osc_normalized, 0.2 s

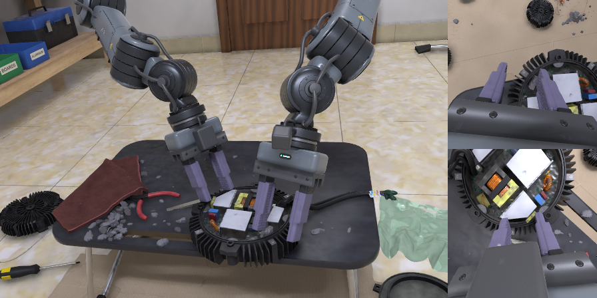R 564 68 319, 27 31 -91, 74 -67 0, 40. L 675 187 327, 48 -22 -85, -41 -91 0, 47. Camera 1159 237 726, -86 -21 -47, -18 98 -11

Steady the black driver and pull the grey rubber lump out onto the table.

[0.000, 0.000, 0.000, 0.000, 0.000, 0.000, 0.14, -0.004, 0.005, 0.002, 0.000, 0.000, 0.000, -0.01]
